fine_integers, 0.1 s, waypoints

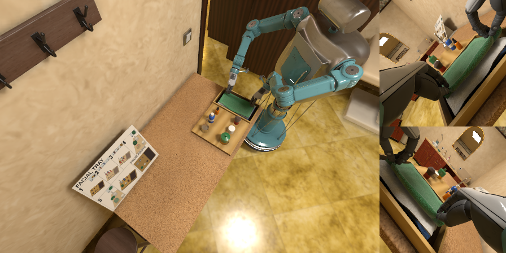R 482 -96 73, 18 16 -97, 57 79 24, 0, tips 17 46 122, 20 58 126, 4 53 123. L 350 50 73, 19 16 -97, -85 -48 -24, 0, tips 15 -43 123, 22 -56 125, 3 -55 125. Base. Camera 995 701 1223, -12 -45 -89, -97 24 1
48159,-9581,7304,9307,28544,3199,0,1722,4570,12214,2033,5820,12574,405,5307,12316,35044,5025,7312,-25111,14572,-1175,0,1456,-4340,12305,2191,-5593,12511,343,-5539,12451,0,0,0

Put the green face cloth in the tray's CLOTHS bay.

47848,-9853,6976,9284,28470,3354,0,2048,7534,10428,1961,3127,11227,510,4517,11845,34850,4847,7017,-25082,14615,-1183,0,2064,-7706,10378,1920,-3307,11281,466,-4439,11842,1,33,-2
